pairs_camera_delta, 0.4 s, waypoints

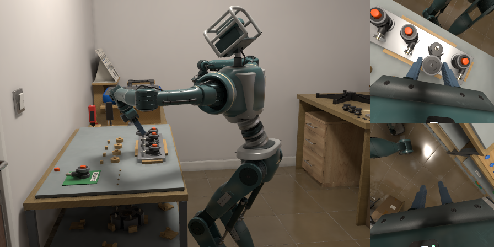R 110 -135 2264, 2 97 24, -88 -10 47, 31. L -209 31 1804, 47 80 38, 35 22 -91, 48. Base. Camera 585, -2 -97 -24

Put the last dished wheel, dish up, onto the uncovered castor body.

R: position x=+0 y=+0 z=+0 | L: position x=+60 y=+16 z=+14 rotation rx=+0.5 ry=+14.8 rz=+3.2 grip=-10 | base forward=+0 left=+0 turn_left=+0.0
